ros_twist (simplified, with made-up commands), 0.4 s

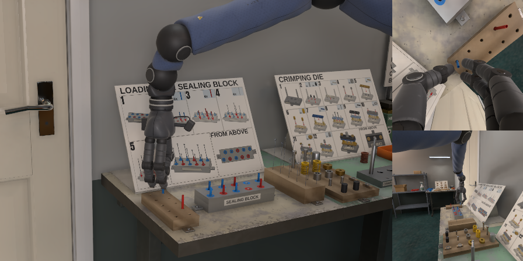R 900 52 64, -5 7 -100, -24 97 8, 12, tips 0 -18 177, 15 17 178, -15 16 178. Base. Camera 167 1181 559, 47 -84 -26, -87 -50 3

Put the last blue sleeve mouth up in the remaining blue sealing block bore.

twist: {linear: {x: -0.001, y: 0.001, z: -0.004}, angular: {x: 0.00, y: 0.00, z: -0.01}}
gripper: {position: 0.011}
thumb: {thumb_x: 0.000, thumb_y: 0.005, thumb_z: 0.000}
index: {index_x: 0.000, index_y: -0.005, index_z: 0.000}
middle: {middle_x: 0.000, middle_y: -0.004, middle_z: 0.000}
cmd_vel: {linear: {x: 0.000, y: 0.000}, angular: {z: 0.000}}
